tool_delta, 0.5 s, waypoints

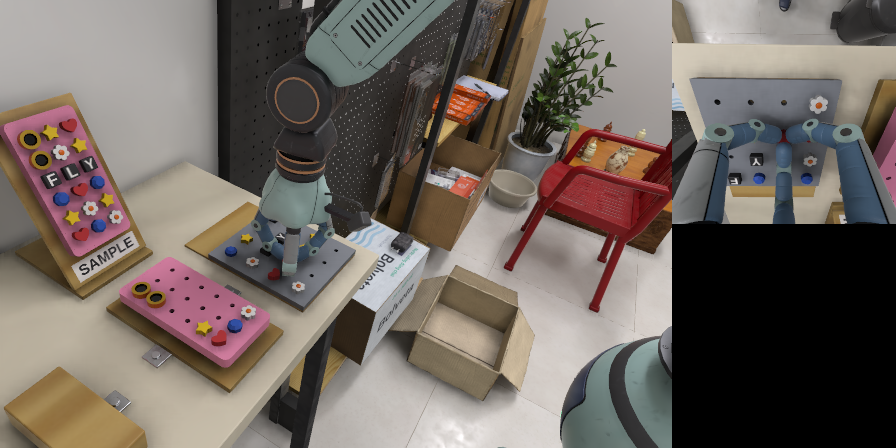R 0 447 490, 0 100 -1, -86 0 -51, 8, tips 0 -12 133, 10 6 133, -12 7 133. Base. Camera 464, 9 60 79, 99 -15 0

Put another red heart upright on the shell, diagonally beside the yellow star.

R514538461500500500492t500508495i489494492m511494492 B500500500
